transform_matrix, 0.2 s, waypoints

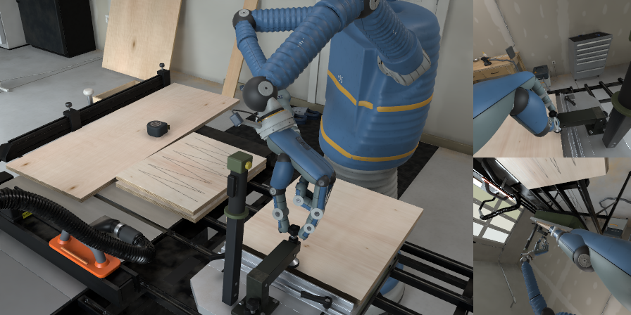R 476 273 328, 12 64 76, -1 77 -64, 43, tips 93 165 119, 46 224 161, 8 245 162, -30 231 155. L 570 920 272, 18 28 -94, 83 -56 0, 7, tips 26 -51 198, 29 -97 200, 11 -70 103, -18 -67 92. Camera 842 1772 962, -14 -85 -50, -99 15 1
right matrix: 0.993 -0.007 0.121 0.476 -0.072 0.766 0.639 0.273 -0.097 -0.643 0.760 0.328; gripper: 0.043; thumb: 0.093 0.165 0.119; index: 0.046 0.224 0.161; middle: 0.008 0.245 0.162; ring: -0.030 0.231 0.155
left matrix: 0.525 0.831 0.184 0.570 0.781 -0.556 0.284 0.920 0.338 -0.005 -0.941 0.272; gripper: 0.007; thumb: 0.026 -0.051 0.198; index: 0.029 -0.097 0.200; middle: 0.011 -0.070 0.103; ring: -0.018 -0.067 0.092

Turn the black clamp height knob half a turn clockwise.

right matrix: 0.993 -0.007 0.122 0.476 -0.073 0.765 0.640 0.273 -0.098 -0.644 0.759 0.328; thumb: 0.092 0.165 0.119; index: 0.047 0.229 0.154
left matrix: 0.643 0.728 0.238 0.570 0.682 -0.686 0.254 0.920 0.348 -0.002 -0.937 0.272; gripper: 0.000; thumb: 0.028 -0.062 0.195; index: 0.031 -0.084 0.197; middle: 0.011 -0.072 0.102; ring: -0.018 -0.068 0.091
